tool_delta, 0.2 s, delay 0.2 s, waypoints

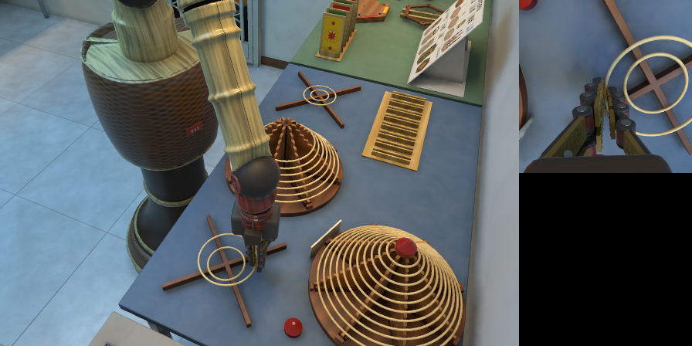R -8 776 459, 0 100 0, -99 0 15, 3. Base. Camera 825, 0 73 68, 100 0 0

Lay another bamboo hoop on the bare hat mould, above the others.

R463491419500501500497
